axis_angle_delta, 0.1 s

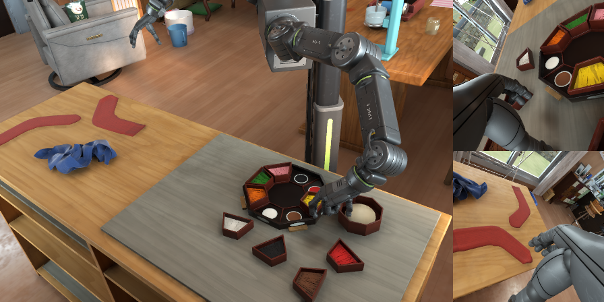R 567 -61 1134, 0 0 -100, 100 0 0, 81, tips 13 -10 103, 18 89 104, 3 90 105, -11 90 102, -24 88 86. L 46 726 961, 0 0 -100, -99 16 0, 67, tips 13 0 105, 20 -79 105, 5 -79 105, -8 -33 55, -18 -33 50. Base. Camera 268 1412 1681, 2 -80 -59, -100 4 -9

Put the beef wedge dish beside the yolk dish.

right position: -0.2 0.1 0.1; rotation: -0.14 -0.99 0.01 0.1
left position: -0.2 0.1 -0.1; rotation: -0.91 -0.39 -0.11 0.1; gripper: 6.7; thumb: 0.0 0.0 0.0; index: 0.0 0.0 0.0; middle: 0.0 -0.1 0.0; ring: 0.0 0.0 0.0; little: 0.0 0.0 -0.1
base: -3.9 2.6 -3.5
